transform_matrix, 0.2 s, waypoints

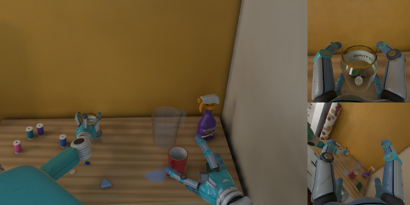R 377 -119 470, 33 94 -7, 93 -34 -14, 126, tips 0 -73 123, 72 0 123, 0 72 123, -72 0 123. L 618 568 64, 74 64 -21, 58 -43 69, 107, tips 0 60 123, 59 0 123, 0 -60 123, -63 0 123. Camera -239 -492 1178, 62 51 -60, 66 -75 3
right matrix: 0.155 0.929 0.335 0.377 0.019 -0.342 0.940 -0.119 0.988 -0.139 -0.070 0.470; gripper: 0.126; thumb: 0.000 -0.073 0.123; index: 0.072 0.000 0.123; middle: 0.000 0.072 0.123; ring: -0.072 0.000 0.123
left matrix: -0.355 0.575 0.737 0.618 0.632 -0.433 0.643 0.568 0.689 0.694 -0.210 0.064; gripper: 0.107; thumb: 0.000 0.060 0.123; index: 0.059 0.000 0.123; middle: 0.000 -0.060 0.123; ring: -0.063 0.000 0.123

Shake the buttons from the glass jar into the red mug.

right matrix: 0.155 0.930 0.335 0.377 0.019 -0.341 0.940 -0.119 0.988 -0.139 -0.070 0.470
left matrix: -0.355 0.575 0.737 0.618 0.632 -0.434 0.643 0.568 0.689 0.694 -0.209 0.063; thumb: 0.000 0.057 0.123; index: 0.055 0.000 0.123; middle: 0.000 -0.062 0.123
